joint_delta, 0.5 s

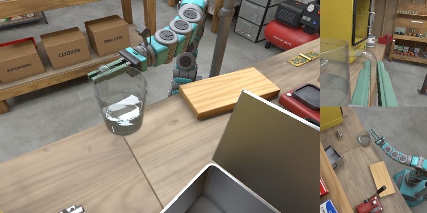R joints -2 -5 -2 28 84 -12 103, 577 -154 1034, 82 -57 0, -57 -82 2, 11. Torso joints 207. Camera 955 125 1362, -68 -20 -70, -27 96 -1

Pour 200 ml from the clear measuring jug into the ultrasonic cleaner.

R500500501500494500516489
